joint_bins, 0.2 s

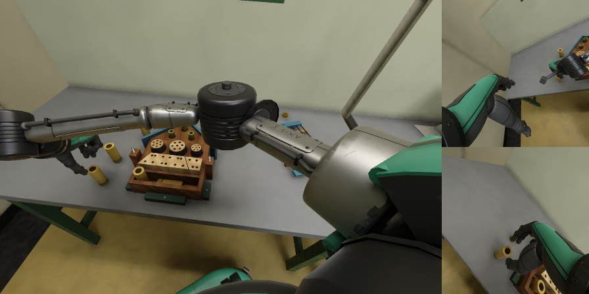R joints 85 -4 -89 72 42 -89 92, 532 133 109, 0 0 -100, 97 -25 0, 44, tips 15 17 124, 23 76 125, 6 76 125, -10 40 66, -22 39 60. L joints 107 85 -62 117 94 -91 24, 410 331 396, 0 0 -100, -99 16 0, 96, tips 15 12 123, 21 -106 124, 4 -106 125, -13 -107 122, -28 -104 102. Torso joints 273. Base. Head -28 43. Camera 114 -38 506, 58 -34 -74, -46 -88 4

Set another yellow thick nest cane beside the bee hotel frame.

124 127 126 125 125 132 129 96 128 134 128 128 126 128 128 125 127 128 128 126 128 128 128 128 128 128 128 128 128 128 255 128 128 128 128 128 128 128 128 128 128 128 128 128 128 128 128 128 128 128 128 128
